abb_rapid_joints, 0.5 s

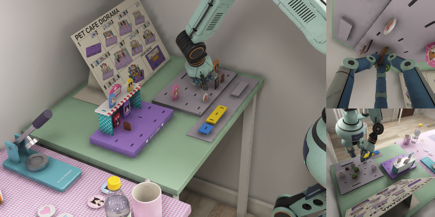R joints 3 31 111 -57 42 45, 434 -171 80, 0 -57 -82, 100 -1 0, 0, tips 0 -9 146, 5 5 145, -5 4 146. Torso joints 240. Base. Camera 16 1254 981, 31 -76 -57, -93 -35 -4
MoveAbsJ [3.4,30.8,111.1,-56.7,42.5,44.7], vmax, fine, tool0;
g_MoveTo 0.0;
Set_thumb [0.0,-9.5,146.2];
Set_index [5.3,4.6,145.4];
Set_middle [-5.0,4.3,145.8];
Set_torso [240.1];
Set_base [0.0,0.0,0.0];

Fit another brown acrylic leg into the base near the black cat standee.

MoveAbsJ [-2.3,26.6,114.5,-66.7,37.2,39.2], vmax, fine, tool0;
g_MoveTo 24.3;
Set_thumb [0.0,14.1,131.6];
Set_index [-19.8,-12.4,124.2];
Set_middle [19.9,-11.7,122.9];
